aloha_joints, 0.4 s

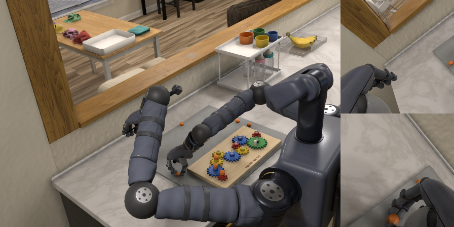R joints 86 27 -98 101 -131 64 -111, 566 -22 25, 0 0 -100, 96 29 0, 11, tips 15 32 124, 23 58 125, 7 59 125, -10 40 61, -21 40 55. L joints 104 42 -68 104 77 -95 51, 540 159 320, 0 0 -100, -99 13 0, 96, tips 15 12 123, 21 -106 124, 4 -106 125, -13 -107 122, -28 -104 102. Torso joints 719. Base. Camera -274 998 1109, 55 -66 -52, -80 -59 -10
[1.810, 0.741, -1.186, 1.808, 1.349, -1.665, 0.887, 1.00, 0.015, 0.012, 0.123, 0.021, -0.106, 0.124, 0.004, -0.106, 0.125, -0.013, -0.107, 0.122, -0.028, -0.104, 0.102, 1.493, 0.468, -1.715, 1.765, -2.282, 1.115, -1.932, 0.12, 0.015, 0.032, 0.124, 0.023, 0.058, 0.125, 0.007, 0.059, 0.125, -0.010, 0.040, 0.061, -0.021, 0.040, 0.055, 0.719, 0.000, 0.000, 0.000]

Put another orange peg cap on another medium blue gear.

[1.811, 0.739, -1.186, 1.808, 1.349, -1.666, 0.889, 1.00, 0.015, 0.012, 0.123, 0.021, -0.106, 0.124, 0.004, -0.106, 0.125, -0.013, -0.107, 0.122, -0.028, -0.104, 0.102, 1.576, 0.550, -1.673, 1.875, -2.191, 1.175, -1.962, 0.00, 0.016, 0.044, 0.121, 0.023, 0.052, 0.124, 0.006, 0.054, 0.123, -0.010, 0.040, 0.057, -0.021, 0.040, 0.053, 0.719, 0.000, 0.000, 0.000]
